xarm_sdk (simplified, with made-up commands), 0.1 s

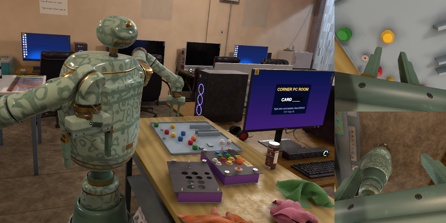R 274 -436 1111, 0 1 -100, -40 -92 -1, 110. L 105 639 943, 0 0 -100, 99 15 0, 32. Base. Camera 743 -1028 1463, -37 89 -27, 91 40 7
right.set_servo_cartesian([273.9, -435.7, 1110.6, -179.3, 0.0, -23.3])
right.set_gripper_position(850)
left.set_servo_cartesian([104.9, 639.1, 943.0, -179.9, 0.3, 98.8])
left.set_gripper_position(246)
base.move(0.0, 0.0, 0.0)

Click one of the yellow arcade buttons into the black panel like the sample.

right.set_servo_cartesian([274.0, -435.5, 1110.7, -179.4, 0.0, -23.3])
left.set_servo_cartesian([94.3, 645.1, 920.7, -179.9, 0.3, 99.8])
base.move(-0.1, 0.0, 0.0)
